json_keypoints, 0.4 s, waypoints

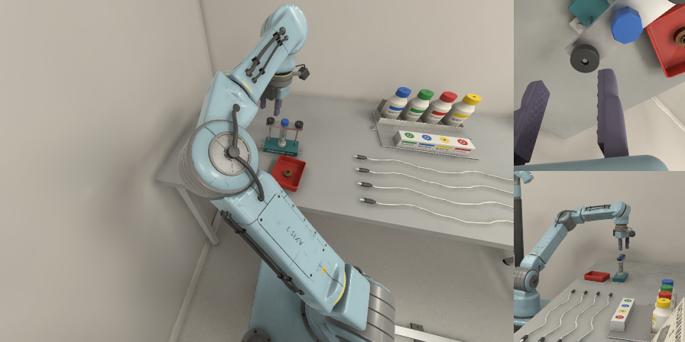R 494 244 160, 2 1 -100, -50 -87 -2, 42. Camera 13 200 489, 60 12 -79, 20 -98 0
{"arm": {"points": [491.0, 242.8, 279.7, 509.4, 271.1, 160.5, 478.3, 217.0, 159.1]}}

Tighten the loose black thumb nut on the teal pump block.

{"arm": {"points": [466.8, 231.0, 327.3, 511.1, 283.7, 221.1, 482.6, 210.6, 203.4]}}
